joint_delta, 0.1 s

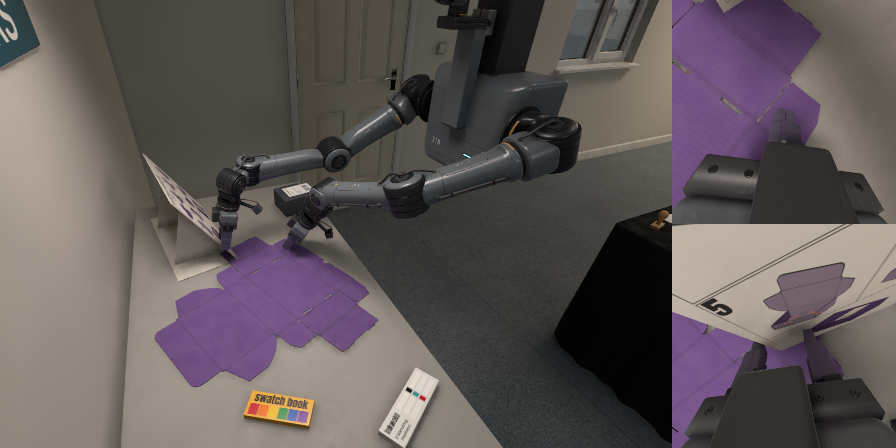R joints 54 8 -7 41 -39 -77 44, 726 -263 79, 24 -4 -97, -11 -99 1, 50. L joints 70 -15 -105 57 -39 -27 111, 526 -237 21, 44 -36 -83, -65 -76 -1, 0. Torso joints 409. Base. Camera 825 726 760, -38 -75 -55, -90 44 2

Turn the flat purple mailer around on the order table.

R516500497478511519487498 L491497497493490510499505 T499 B500500500
